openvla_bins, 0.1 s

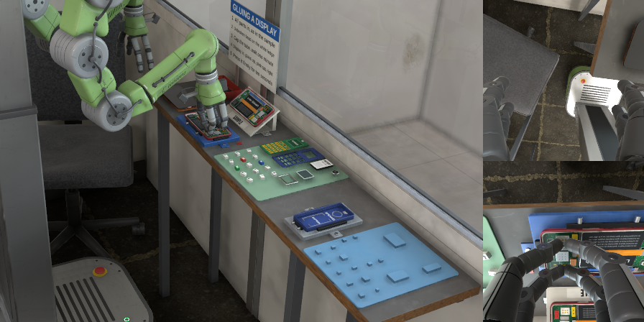R -75 -94 2034, 11 82 56, -47 -45 76, 1, tips 18 -7 147, 18 9 147, -18 6 146, -18 -5 146. L -340 -322 2319, -5 87 49, 57 43 -70, 126, tips 18 74 147, 18 -74 147, -18 -74 147, -18 74 147. Base. Camera 961, 5 -87 -49

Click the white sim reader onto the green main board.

127 129 129 128 128 128 0 128 128 128 128 128 128 128 128 128 128 128 128 128 128 128 128 128 128 255 128 128 128 128 128 128 128 128 128 128 128 128 128 128 128
